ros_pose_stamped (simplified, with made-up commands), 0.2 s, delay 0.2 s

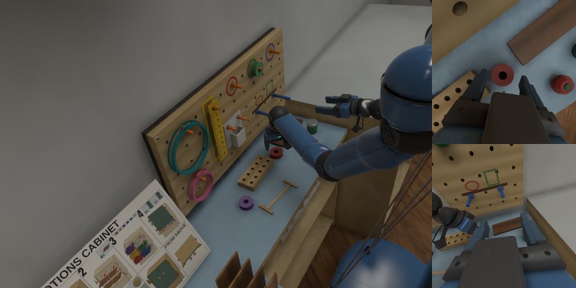R 432 -258 228, 96 -14 -24, -14 -99 0, 69. L 586 -127 63, 24 -25 -94, -72 -70 0, 70. Base. Camera 37 819 1016, 53 -56 -64, -80 -57 -17
right_pose: {position: {x: 0.4318, y: -0.2582, z: 0.2284}, orientation: {x: 0.785, y: -0.056, z: 0.616, w: 0.042}}
right_gripper: {position: 0.0687}
left_pose: {position: {x: 0.5862, y: -0.1274, z: 0.0632}, orientation: {x: 0.907, y: -0.384, z: 0.159, w: 0.069}}
left_gripper: {position: 0.0700}
base: {forward: 0.0000, left: 0.0000, turn_left: 0.000}

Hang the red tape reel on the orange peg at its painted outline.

left_pose: {position: {x: 0.5870, y: -0.1271, z: 0.0300}, orientation: {x: 0.907, y: -0.384, z: 0.160, w: 0.069}}
